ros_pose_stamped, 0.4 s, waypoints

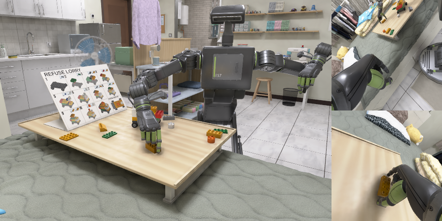R 641 -334 131, 0 1 -100, 85 53 0, 55, tips 15 -1 124, 15 94 125, 6 44 74, -10 40 66, -21 39 59. L 235 358 275, -1 0 -100, -64 77 0, 6, tips 15 -32 125, 16 -62 125, 6 -43 75, -10 -40 66, -22 -39 60. Base. Camera 1475 -191 529, -95 -11 -29, -11 99 0
right_pose: {position: {x: 0.6410, y: -0.3342, z: 0.1313}, orientation: {x: -0.486, y: -0.874, z: -0.002, w: 0.003}}
right_gripper: {position: 0.0547}
right_thumb: {thumb_x: 0.0151, thumb_y: -0.0009, thumb_z: 0.1241}
right_index: {index_x: 0.0150, index_y: 0.0941, index_z: 0.1253}
right_middle: {middle_x: 0.0061, middle_y: 0.0436, middle_z: 0.0744}
right_ring: {ring_x: -0.0096, ring_y: 0.0403, ring_z: 0.0663}
right_little: {little_x: -0.0214, little_y: 0.0392, little_z: 0.0592}
left_pose: {position: {x: 0.2351, y: 0.3583, z: 0.2748}, orientation: {x: 0.343, y: -0.939, z: -0.001, w: 0.003}}
left_gripper: {position: 0.0059}
left_thumb: {thumb_x: 0.0147, thumb_y: -0.0317, thumb_z: 0.1246}
left_index: {index_x: 0.0156, index_y: -0.0617, index_z: 0.1251}
left_middle: {middle_x: 0.0063, middle_y: -0.0434, middle_z: 0.0748}
left_ring: {ring_x: -0.0100, ring_y: -0.0401, ring_z: 0.0664}
left_little: {little_x: -0.0216, little_y: -0.0388, little_z: 0.0601}
base: {forward: 0.0000, left: 0.0000, turn_left: 0.000}

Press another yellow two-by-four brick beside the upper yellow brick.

right_pose: {position: {x: 0.6409, y: -0.3343, z: 0.1313}, orientation: {x: -0.486, y: -0.874, z: -0.002, w: 0.003}}
right_gripper: {position: 0.0414}
right_thumb: {thumb_x: 0.0152, thumb_y: 0.0094, thumb_z: 0.1242}
right_index: {index_x: 0.0150, index_y: 0.0852, index_z: 0.1253}
right_middle: {middle_x: 0.0061, middle_y: 0.0436, middle_z: 0.0745}
right_ring: {ring_x: -0.0096, ring_y: 0.0403, ring_z: 0.0664}
right_little: {little_x: -0.0213, little_y: 0.0392, little_z: 0.0592}
left_pose: {position: {x: 0.2352, y: 0.3582, z: 0.2747}, orientation: {x: 0.343, y: -0.939, z: -0.001, w: 0.003}}
left_gripper: {position: 0.0061}
left_thumb: {thumb_x: 0.0145, thumb_y: -0.0320, thumb_z: 0.1246}
left_index: {index_x: 0.0155, index_y: -0.0627, index_z: 0.1252}
left_middle: {middle_x: 0.0062, middle_y: -0.0433, middle_z: 0.0749}
left_ring: {ring_x: -0.0098, ring_y: -0.0401, ring_z: 0.0660}
left_little: {little_x: -0.0214, little_y: -0.0388, little_z: 0.0602}
